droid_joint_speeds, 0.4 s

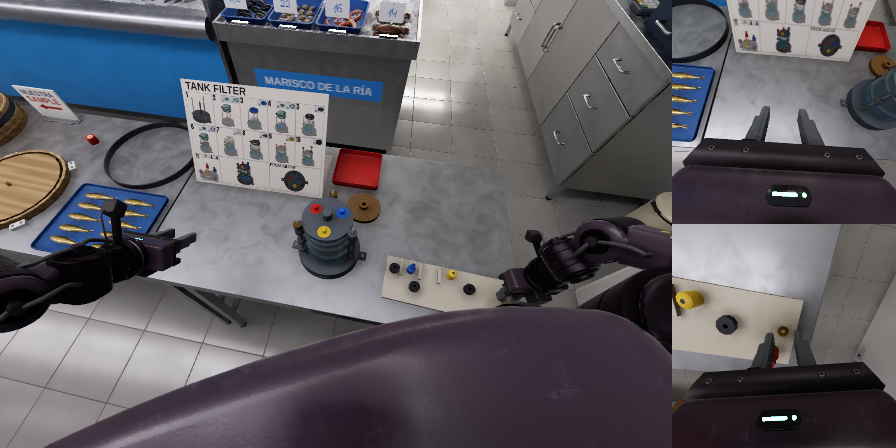R joints 84 110 -128 112 -47 -13 -78, 195 -486 40, 0 0 -100, -27 -96 0, 28. L joints 92 78 -122 124 -17 -21 -92, 496 216 188, 63 -33 -70, -47 -88 0, 40. Torso joints 877. Base. Head -17 58. Camera 119 -21 713, 50 -15 -85, -29 -96 0

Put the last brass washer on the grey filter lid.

[0.00, -0.01, -0.01, 0.00, 0.01, -0.01, 0.01, 0.75, 0.00, 0.00, 0.00, 0.00, 0.00, 0.00, 0.00, 0.64, 0.000, 0.000, 0.000, 0.000, 0.00, 0.00]
